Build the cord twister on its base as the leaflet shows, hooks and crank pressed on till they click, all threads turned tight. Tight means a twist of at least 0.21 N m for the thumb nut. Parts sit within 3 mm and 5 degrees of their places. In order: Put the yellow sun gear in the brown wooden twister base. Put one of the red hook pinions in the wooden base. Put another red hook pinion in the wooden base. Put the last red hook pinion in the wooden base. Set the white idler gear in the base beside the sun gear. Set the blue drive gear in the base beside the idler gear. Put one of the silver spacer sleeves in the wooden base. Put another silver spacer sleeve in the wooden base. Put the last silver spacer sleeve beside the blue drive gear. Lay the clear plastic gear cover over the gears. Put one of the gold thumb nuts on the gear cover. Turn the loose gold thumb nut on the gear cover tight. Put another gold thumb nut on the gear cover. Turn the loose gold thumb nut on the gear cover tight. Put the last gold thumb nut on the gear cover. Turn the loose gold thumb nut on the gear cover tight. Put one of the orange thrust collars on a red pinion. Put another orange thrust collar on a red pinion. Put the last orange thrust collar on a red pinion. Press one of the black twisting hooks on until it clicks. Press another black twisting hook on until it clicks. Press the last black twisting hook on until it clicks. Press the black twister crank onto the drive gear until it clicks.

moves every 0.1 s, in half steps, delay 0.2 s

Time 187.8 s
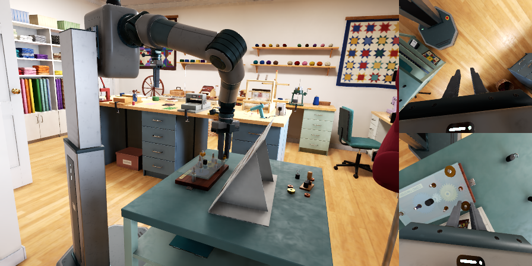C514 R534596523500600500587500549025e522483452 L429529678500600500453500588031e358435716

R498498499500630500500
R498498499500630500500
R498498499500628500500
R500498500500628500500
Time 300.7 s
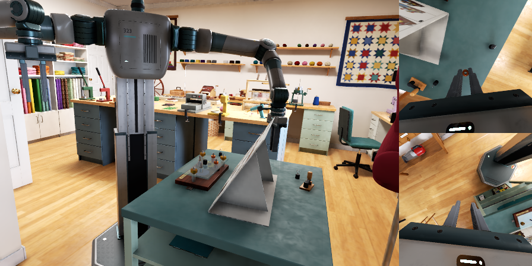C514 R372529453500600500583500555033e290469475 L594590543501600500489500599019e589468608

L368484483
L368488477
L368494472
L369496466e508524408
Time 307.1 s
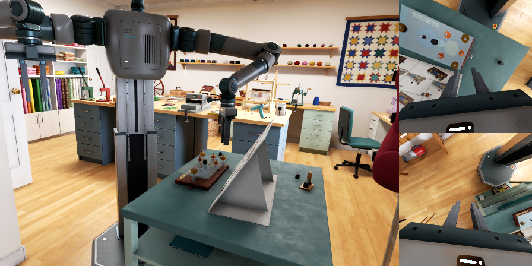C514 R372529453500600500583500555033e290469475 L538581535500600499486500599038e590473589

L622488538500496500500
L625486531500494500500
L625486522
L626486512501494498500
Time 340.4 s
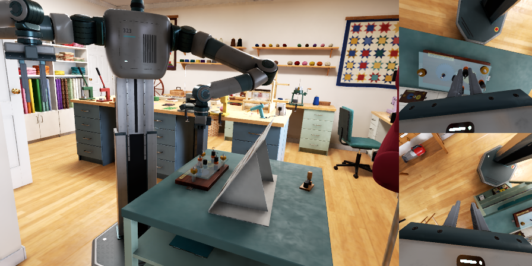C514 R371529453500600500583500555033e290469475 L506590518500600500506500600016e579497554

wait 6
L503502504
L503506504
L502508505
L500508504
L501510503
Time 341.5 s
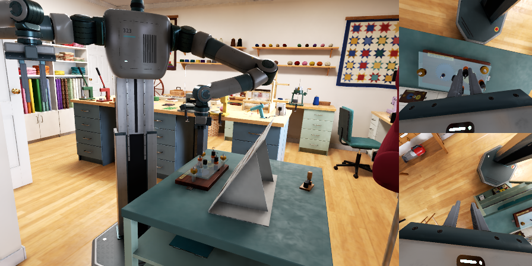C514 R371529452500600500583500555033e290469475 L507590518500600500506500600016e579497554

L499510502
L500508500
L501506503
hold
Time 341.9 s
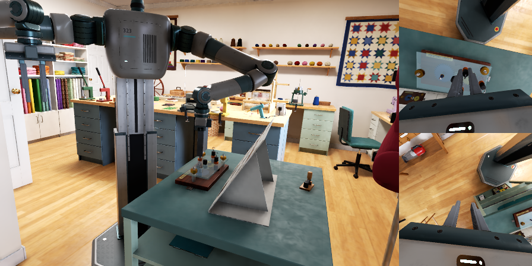C514 R371529452500600500583500555033e290469475 L507592518500600500506500600016e579498554

hold
hold
L499504502
L499508502
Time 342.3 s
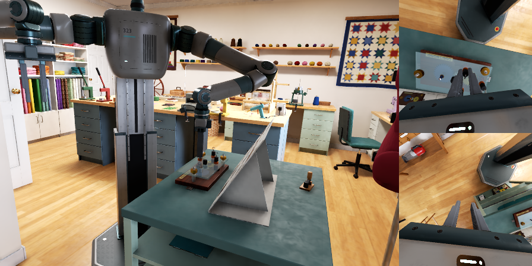C514 R371529452500600500583500555033e290469475 L507593518500600500506500600016e578499554

L499510502
L501510503
L501510503
L501514503
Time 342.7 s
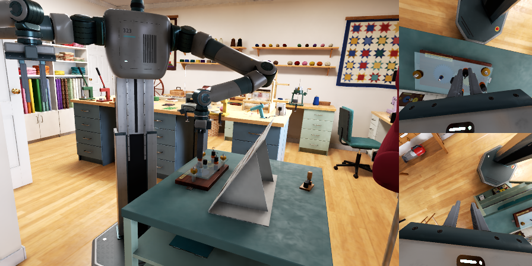C514 R371529452500600500583500555033e290469475 L507594518500600500506500600016e578499554

L501518503
L501518503
L500520504
hold
hold
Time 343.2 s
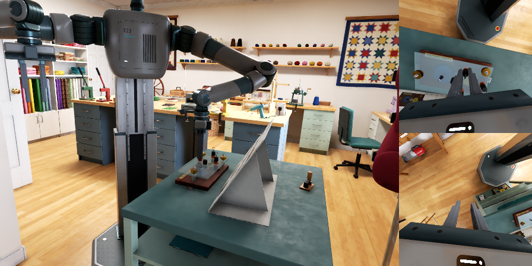C514 R371529453500600500583500555033e290469475 L507594518500600500506500600016e578500554

hold
L501514503
L501508503
L501502503
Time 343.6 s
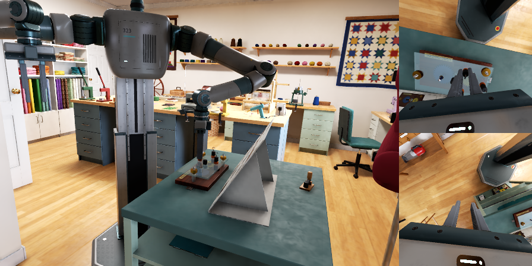C514 R371529453500600500583500555033e290469475 L507595518500600500506500600016e578500554

L501496503
L501492503
L500488504
hold
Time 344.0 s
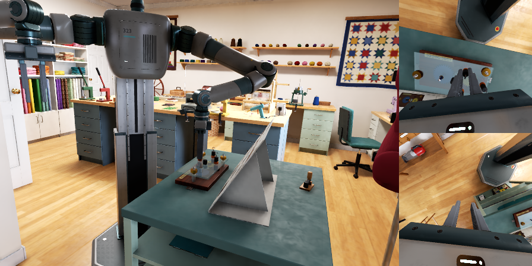C514 R371529452500600500583500555033e290469475 L507595518500600500506500600016e578500555

L498490504
hold
hold
L499496502
L499500502500500500514
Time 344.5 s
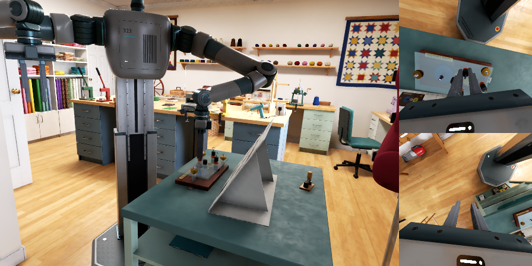C514 R372529452500600500583500555033e290469475 L507594518500600500506500600016e578500555

hold
hold
L501502503
hold
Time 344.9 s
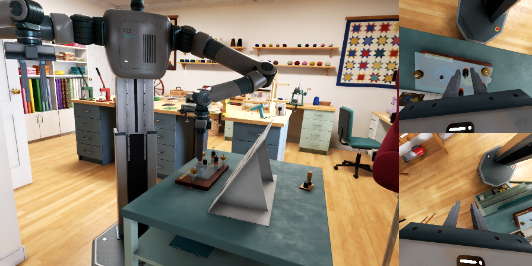C514 R371529453500600500583500555033e290469475 L506594518500600500506500600030e578500555

hold
hold
hold
L501472503
L504442502e512466495
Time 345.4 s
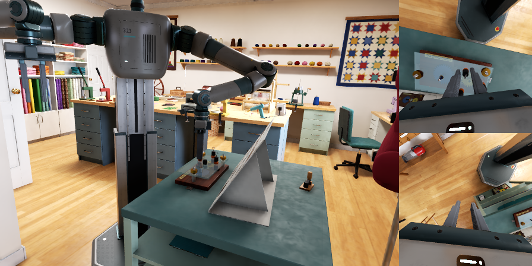C514 R371529452500600500583500555033e290469475 L507594518500600500506500600030e578500555

L510414498500498500500e519448498
L518406496500496500508e522440504
L538404490500490500500e528432521
L560410483500484500500
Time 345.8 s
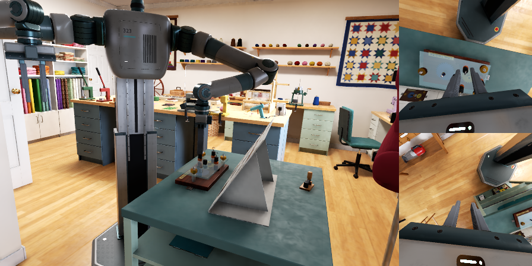C514 R371529452500600500583500555033e290469475 L507586518500600500506500600030e580495554

L581416476500478500500
L593422470500476500500
L600426469500474500500
L600426469500474500500
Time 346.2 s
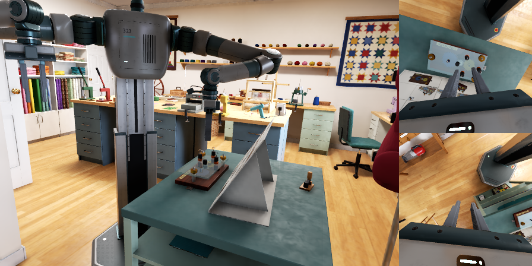C514 R371529452500600500583500555033e290469475 L516570515500600500497500600038e585483561

L601426468500474500500
L598424469500474500500
L598424469501474498500
L599424467501474498500
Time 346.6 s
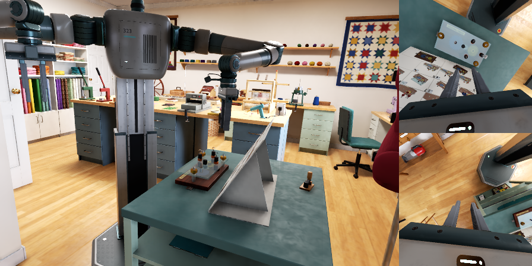C514 R371529453500600500583500555033e290469475 L534557509500600500481500598038e589473572

L601426468501472498500e505460521
L601428468500472500500
L601432468500472500500
L604440467498474499500
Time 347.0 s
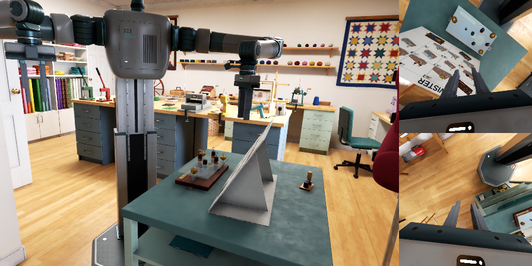C514 R371529453500600500583500555033e290469475 L552544503500600500466500594038e590466578

L609456465499472497500
L612476464499470497500
L610500463501470498500
L604526467501472498500
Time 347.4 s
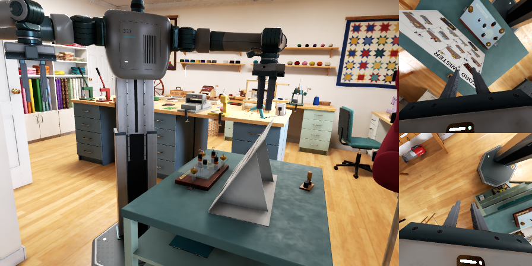C514 R371529453500600500583500555033e290469475 L570533497499600500450500587038e591462580

L589558473499478497500
L573584478499482497500
L558604482499484497500e494534468
L550614485499486497500e492538462
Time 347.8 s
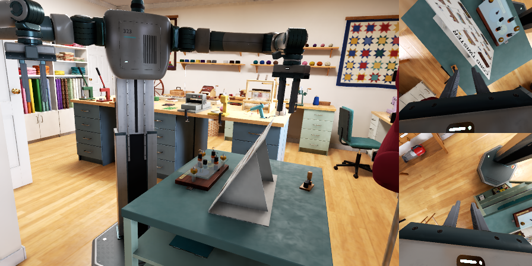C514 R372529452500600500583500555033e290469475 L589536490499600501436499577038e590463575

L546620485499488497500e489542463
L545622487499488497500
L543622486499488497500
L543620486499488497500
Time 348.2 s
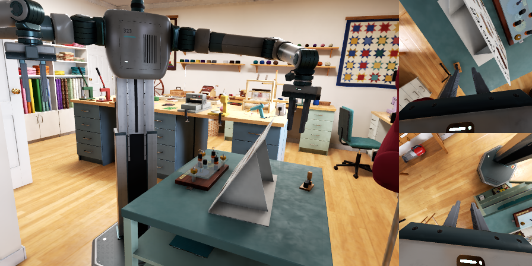C514 R372529453500600500583500555033e290469475 L599555487499600501429499570038e589470569

L542618487497490496500
L540614487496490498500
L537606489498490499500
L530596490499492497500
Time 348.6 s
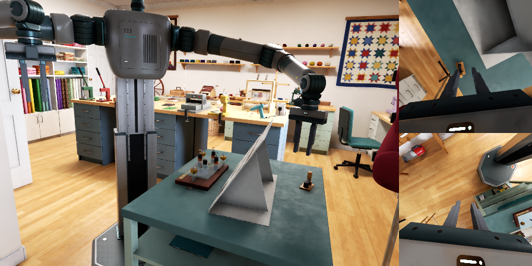C514 R372529453500600500583500555033e290469475 L607576484499600501424499565038e586479561

L521580495499494497500
L513564497
L505540498
hold
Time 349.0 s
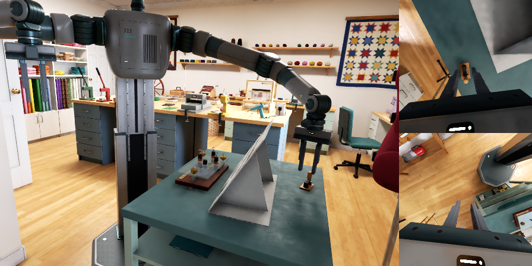C514 R372529452500600500583500555033e290469475 L613594482499600501420499561038e581490552

hold
hold
hold
hold
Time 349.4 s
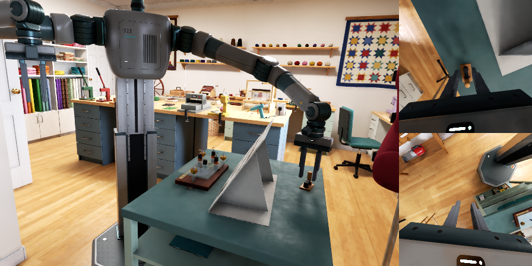C514 R372529453500600500583500555033e290469475 L614599482500600500420500560038e578493549

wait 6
L497510501
L498522504
L498534504
L498534504
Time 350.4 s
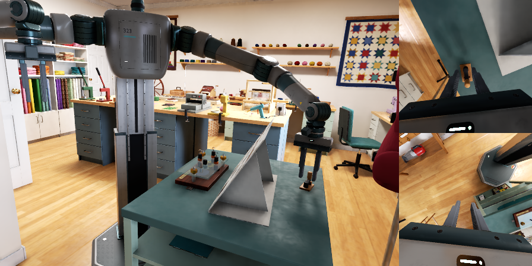C514 R372529453500600500583500555033e290469475 L614600482500600500420500560038e578494549

L497528501
L499522502
L499512502
hold
